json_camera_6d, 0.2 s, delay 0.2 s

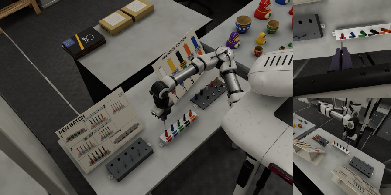R 89 105 1384, 13 63 77, 68 -62 39, 5. Base. Camera 1362, -13 -63 -77
{"arm": {"position": [0.089, 0.105, 1.384], "rotation": [-0.721, -0.473, 0.507, 0.681, -0.618, 0.392], "gripper": 0.005}, "base": [0.000, 0.000, 0.000]}

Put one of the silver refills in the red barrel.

{"arm": {"position": [0.091, 0.109, 1.390], "rotation": [-0.720, -0.473, 0.507, 0.681, -0.619, 0.390], "gripper": 0.000}, "base": [0.000, 0.000, 0.000]}
